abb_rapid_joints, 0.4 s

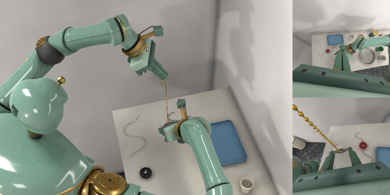R joints 78 75 -63 125 121 -62 -1, 472 -204 962, 28 67 -69, 89 -45 -8, 44. L joints 129 -11 -64 63 126 -104 51, 470 -197 1226, 26 -51 -82, -89 -45 0, 1. Torso joints 232. Camera -287 -709 2184, 52 40 -76, 55 -83 -7
T_ROB_R: MoveAbsJ [78.0,75.0,-62.7,124.8,120.7,-62.0,-1.0], vmax, fine, tool0;
T_ROB_R: g_MoveTo 43.6;
T_ROB_L: MoveAbsJ [128.5,-11.4,-63.5,63.1,126.0,-103.7,50.9], vmax, fine, tool0;
T_ROB_L: g_MoveTo 1.4;
Set_torso [231.6];

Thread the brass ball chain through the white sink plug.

T_ROB_R: g_MoveTo 34.7;
T_ROB_L: MoveAbsJ [127.5,-10.8,-64.1,65.2,125.1,-102.8,51.6], vmax, fine, tool0;
T_ROB_L: g_MoveTo 0.0;
